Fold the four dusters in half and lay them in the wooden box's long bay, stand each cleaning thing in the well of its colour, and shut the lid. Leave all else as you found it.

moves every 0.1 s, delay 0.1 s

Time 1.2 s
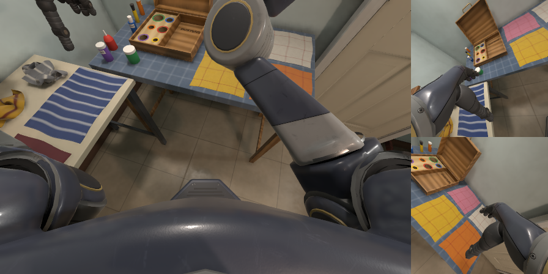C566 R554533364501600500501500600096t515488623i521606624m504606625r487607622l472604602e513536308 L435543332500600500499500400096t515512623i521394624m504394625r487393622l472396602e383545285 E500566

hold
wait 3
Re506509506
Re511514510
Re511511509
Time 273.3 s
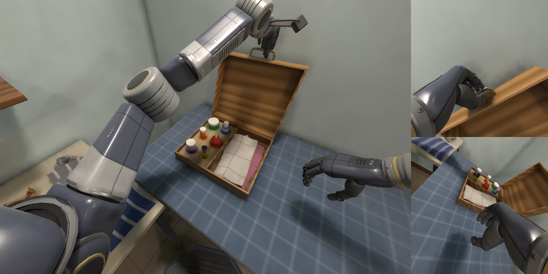C546 R574592291500600500432500573041t515519624i521575625m504575625r487575622l473578609e623569209 L558541399528587541452550428014t515469624i521441625m504439625r488439622l472436609e469542322 E511546

L498500499m500505500r500506500l500505500
Lt500497500i500505500m500505500r500506499l500505500
Lt500495500i500505500m500506500r500501499l500505500
Lt500495500l500505500
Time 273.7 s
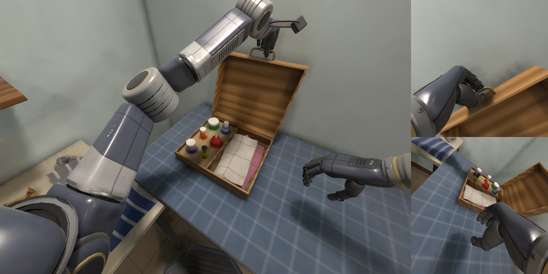C546 R574592291500600500432500573041t515519624i521575625m504575625r487575622l473578609e623569209 L558541399528587541452550428004t515465625i521446626m504445625r487444622l472442609e469542322 E511546

Lt500495500i500502499
Lt500494498i500506498m500502499l500506500
Lt502483493i499512495m500504497r500502499
Lt503473486i498518492m501507495r500503499l501502499
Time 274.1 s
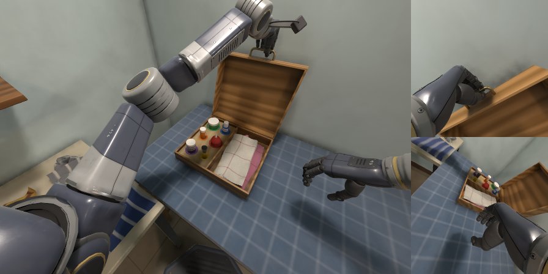C546 R574592291500600500432500573041t515519624i521575625m504575625r487575622l473578609e623569208 L558541399528587541452550428000t515462625i521448626m504449626r488444621l472448610e469542322 E511546

L497498497t504470485i498518492m501507496l502503499e496497499
L496497495501500499500
L496496493t503472486r501502499l501503499
L495497493t503471486
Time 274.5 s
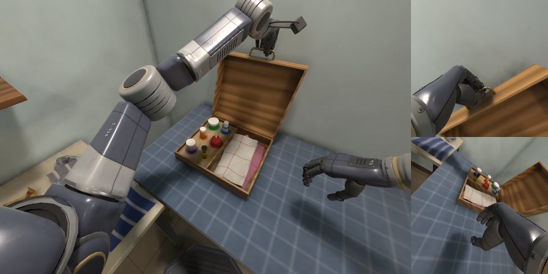C546 R574592291500600500432500573041t515519624i521575625m504575625r487575622l473578609e623569208 L557541398527586543452551428000t516461624i523450625m505451624r487446621l473449610e466541322 E511546

L495497493500500498500
L496497494
L496497494
L495497493500500499500
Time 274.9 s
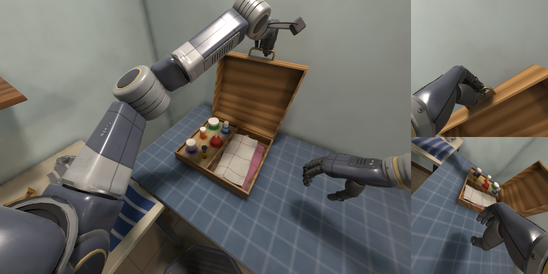C546 R574592291500600500432500573041t515519624i521575625m504575625r487575622l473578609e623569208 L556541397528586543452551429000t516461624i523450625m505452624r488446620l473449609e464541323 E511546

L495497493
L495497493i497517492m500504498
L496497494500500498500
L496497494
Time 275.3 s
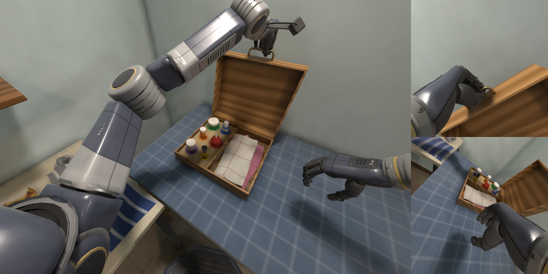C546 R574592291500600500432500573041t515519624i521575625m504575625r487575622l473578609e623569208 L554540394529585543452552429000t516461624i521450625m504451624r488446620l472449609e460542323 E511546

L495497494
L494497493
L495497493
L495497494500500499500
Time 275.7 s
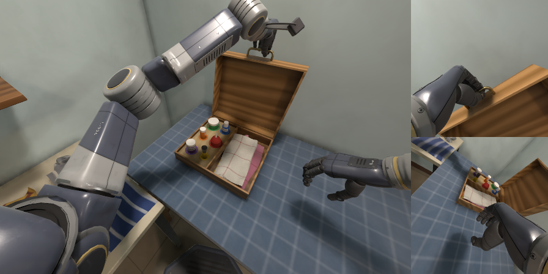C546 R574592291500600500432500573041t515519624i521575625m504575625r487575622l473578609e623569208 L553540392529585544453553429000t515460624i520450625m504451624r488446620l472449609e457542324 E511546

L495497494500500498500
L495497494500499498500
L495498494
L495498494500500499500
